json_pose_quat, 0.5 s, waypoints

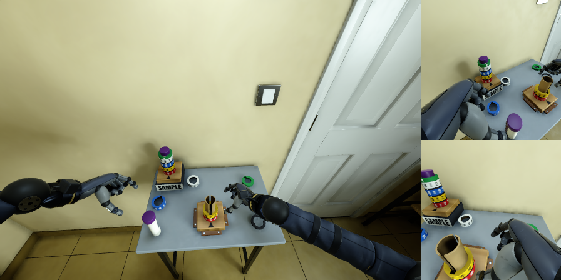R 465 -89 91, 8 60 -80, 99 -14 0, 50, tips 15 2 124, 15 91 125, 6 44 74, -10 40 66, -21 40 59. L 421 242 216, -10 -49 -87, -98 20 0, 51, tips 15 -2 124, 15 -92 125, 6 -44 74, -10 -40 66, -22 -39 59. Base. Camera 135 -5 685, 76 -4 -64, -6 -100 0
{"right": {"position": [0.465, -0.089, 0.091], "rotation": [0.210, -0.715, -0.622, -0.241], "gripper": 0.050, "thumb": [0.015, 0.002, 0.124], "index": [0.015, 0.091, 0.125], "middle": [0.006, 0.044, 0.074], "ring": [-0.010, 0.040, 0.066], "little": [-0.021, 0.040, 0.059]}, "left": {"position": [0.421, 0.242, 0.216], "rotation": [0.200, 0.609, -0.749, 0.164], "gripper": 0.051, "thumb": [0.015, -0.002, 0.124], "index": [0.015, -0.092, 0.125], "middle": [0.006, -0.044, 0.074], "ring": [-0.010, -0.040, 0.066], "little": [-0.022, -0.039, 0.059]}, "base": [0.000, 0.000, 0.000]}

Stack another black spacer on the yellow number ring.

{"right": {"position": [0.498, -0.173, 0.065], "rotation": [0.134, -0.860, -0.393, -0.295], "index": [0.015, 0.092, 0.125], "little": [-0.021, 0.040, 0.060]}, "left": {"thumb": [0.015, -0.001, 0.124], "index": [0.015, -0.092, 0.126], "ring": [-0.010, -0.041, 0.066], "little": [-0.021, -0.039, 0.059]}}
